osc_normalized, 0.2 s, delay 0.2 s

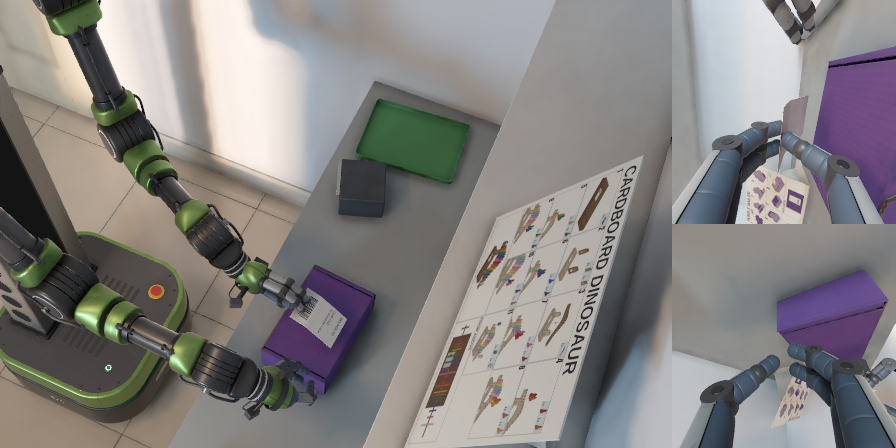R 784 -165 928, 28 59 -76, -91 40 -2, 8, tips 0 -13 145, 12 12 147, -12 13 147. L 708 -23 945, 99 -8 -14, -14 1 -99, 0, tips 0 4 143, 12 -7 146, -12 -7 146. Base. Camera 1024 -696 2471, -18 49 -85, 91 40 4

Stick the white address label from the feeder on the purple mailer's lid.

[0.000, 0.000, 0.000, 0.000, 0.000, 0.000, 0.86, 0.000, 0.000, 0.000, 0.000, 0.000, 0.000, 0.000, 0.000, 0.000, -0.001, -0.001, -0.124, 0.000, 0.000, 0.000, 1.00, 0.000, 0.000, 0.000, 0.000, 0.000, 0.000, 0.000, 0.000, 0.000, 0.000, 0.000, 0.000]
